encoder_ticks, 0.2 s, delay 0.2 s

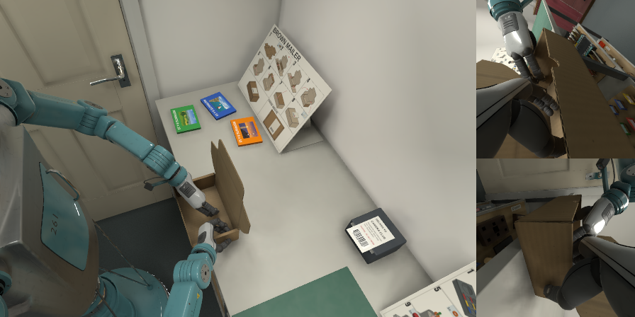R joints 43 40 -76 101 25 -22 -27, 482 -77 895, 70 6 -71, -1 100 7, 15, tips 14 35 122, 22 66 124, 4 63 124. L joints 35 30 -62 101 27 -45 -17, 461 58 877, 43 8 -90, -31 95 -6, 49, tips 11 -19 124, 19 -84 125, 4 -83 125. Torso joints 401. Base. Camera 355 -442 1781, 24 56 -79, 93 -37 2
2537,2506,1188,3192,2328,1803,1742,15,14,35,122,22,66,124,4,63,124,2442,2391,1345,3193,2359,1534,1854,49,11,-19,124,19,-84,125,4,-83,125,401,0,0,2048

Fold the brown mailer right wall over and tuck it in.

2389,2458,1307,3169,2098,1824,1730,3,18,36,123,20,63,124,4,60,123,2442,2389,1336,3168,2367,1539,1843,56,15,-11,125,21,-82,125,4,-83,125,400,0,0,2048
